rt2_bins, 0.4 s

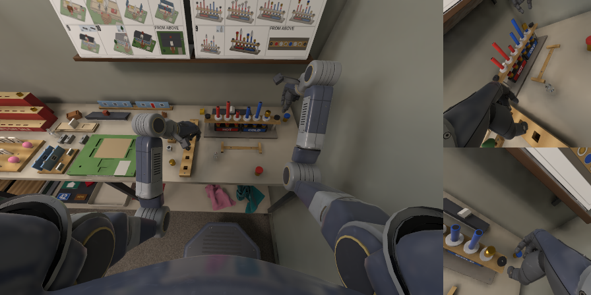R 617 -248 180, 0 1 -100, 100 -8 0, 19, tips 15 23 125, 15 70 125, 7 43 74, -10 40 65, -21 38 59. L 468 137 94, 1 -1 -100, -83 56 -1, 28, tips 15 -17 125, 15 -76 126, 6 -43 74, -10 -40 66, -22 -40 59. Base. Camera 105 2 609, 56 2 -83, 3 -100 0

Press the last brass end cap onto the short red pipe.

0 126 115 129 128 128 128 205 128 128 128 128 128 128 128 128 128 128 128 128 128 128 128 100 184 106 129 129 120 182 128 128 128 128 128 128 128 128 128 128 128 128 128 128 128 128 128 128
